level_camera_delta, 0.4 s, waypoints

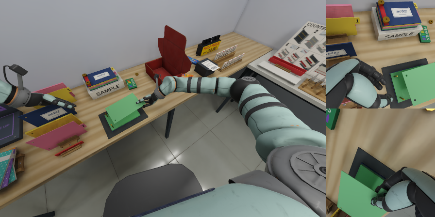R -115 465 350, -95 4 -31, 3 100 5, 0, tips 13 35 104, 18 44 106, 3 44 105. L -350 364 250, 83 56 -2, 46 -71 -53, 19, tips 12 -24 104, 18 -55 105, 4 -55 105. Base. Camera 544, 3 82 57, 100 -4 0

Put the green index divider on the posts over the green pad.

R481510486499503497500t501513495i499492497m500496498 L500500500500500500501t500500500i500500500m500500500 B500500500
